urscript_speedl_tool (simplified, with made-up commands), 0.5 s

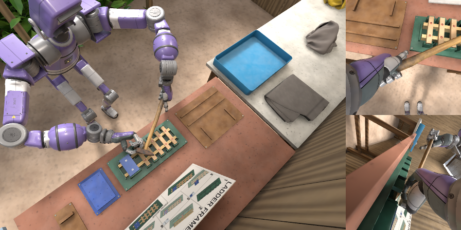R -86 917 236, 66 15 -74, 75 -4 66, 0, tips 17 38 106, 19 53 108, 7 44 68, -10 41 60. L -20 922 509, -66 74 -10, -74 -63 24, 0, tips 64 -97 79, 22 -38 62, 5 -41 52, -12 -41 47. Base. Camera 1770, 7 90 42, 100 -8 0

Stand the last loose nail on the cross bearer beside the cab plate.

right: speedl(in_tool([0.000, 0.000, -0.002, 0.00, 0.00, 0.00]), a=5)
right: rq_move(236)
right: set_thumb([0.000, -0.010, 0.000])
right: set_index([-0.003, 0.013, 0.000])
right: set_middle([0.000, -0.002, 0.009])
right: set_ring([0.000, -0.002, 0.009])
left: speedl(in_tool([0.000, 0.000, 0.000, 0.00, 0.00, 0.00]), a=5)
left: rq_move(255)
left: set_thumb([0.000, 0.000, 0.000])
left: set_index([0.000, 0.000, 0.000])
left: set_middle([0.000, 0.000, 0.000])
left: set_ring([0.000, 0.000, 0.000])
set_base([0.000, 0.000, 0.000])
